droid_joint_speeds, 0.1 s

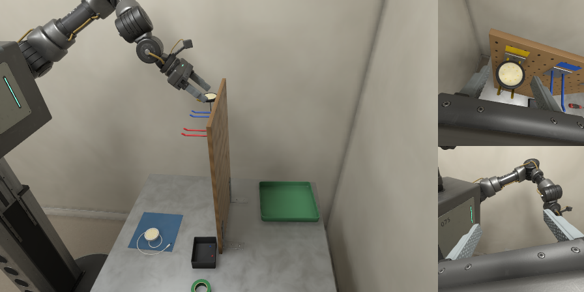R joints 72 50 -16 132 -47 38 -88, 335 -137 1495, -15 98 -12, 89 18 41, 110. L joints 125 28 -125 106 -57 -21 -10, 674 250 1263, 72 8 -69, 11 -99 0, 74. Torso joints 880. Base. Camera 895 -559 1648, -18 79 -58, 98 18 -6

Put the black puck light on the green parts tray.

[-0.01, 0.00, 0.00, 0.00, 0.00, 0.00, 0.00, 0.00, -0.16, 0.03, 0.16, -0.11, -0.06, -0.07, -0.12, 0.33, 0.001, 0.000, 0.000, 0.00]
